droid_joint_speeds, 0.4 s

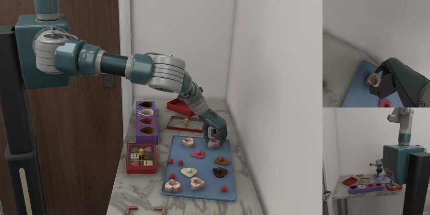R joints 85 28 -118 85 -134 67 -71, 627 -133 33, 0 -1 -100, 85 -53 1, 24, tips 15 20 124, 16 73 125, 6 44 71, -10 40 63, -21 39 57. Torso joints 808. Base. Camera 97 -1210 716, 25 87 -42, 96 -27 1

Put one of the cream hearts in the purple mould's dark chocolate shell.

[0.23, 0.11, 0.02, 0.35, 0.02, -0.06, -0.30, 0.91, 0.000, 0.000, 0.000, -0.002, -0.002, -0.001, 0.000, 0.000, -0.008, 0.000, 0.001, -0.008, -0.001, 0.000, -0.005, 0.000, 0.000, 0.000, 0.000]
